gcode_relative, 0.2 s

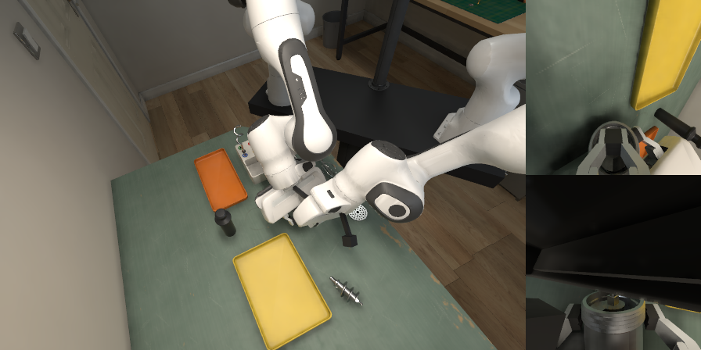R 613 -4 50, 25 54 -80, 91 -42 0, 62. L 628 39 56, 41 -38 -83, 72 -43 55, 0. Camera 924 145 727, -45 -38 -81, -50 86 -12

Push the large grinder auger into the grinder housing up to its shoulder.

T1 G91 G1 X0.0 Y-0.1 Z0.0 A0.0 B0.0 C0.0 S52.5
T2 G91 G1 X-0.2 Y-1.0 Z0.3
